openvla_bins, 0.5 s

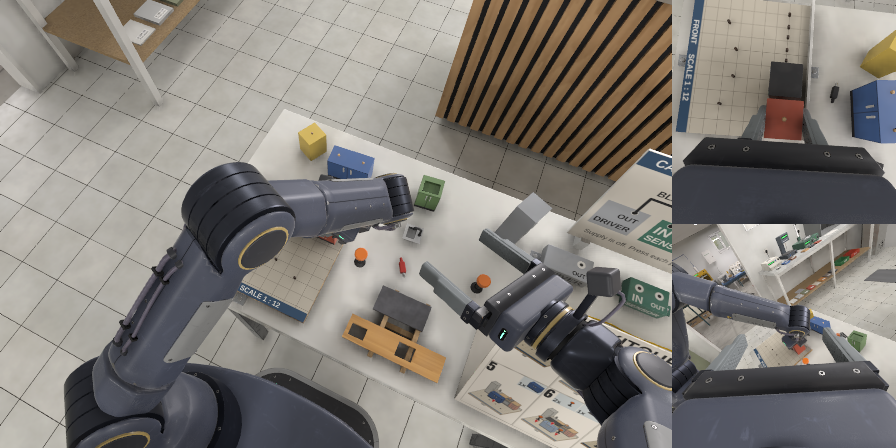R 164 41 538, -60 -57 57, 80 -34 50, 110. L -19 -7 869, -48 15 86, 43 -82 38, 46. Base. Camera 1687, 0 -42 -91

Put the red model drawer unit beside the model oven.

128 128 128 128 128 128 255 126 128 130 128 128 128 82 128 128 128
